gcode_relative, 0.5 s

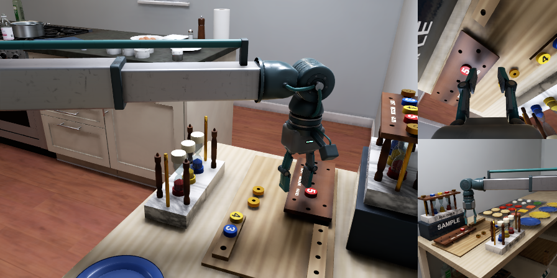R 846 440 83, 0 0 -100, -73 -68 0, 41. Base. Camera 936 -220 488, -37 82 -43, 91 42 1

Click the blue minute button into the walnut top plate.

G91 G1 X-60.5 Y-93.0 Z-8.0 A0.0 B0.0 C0.0 S42.2
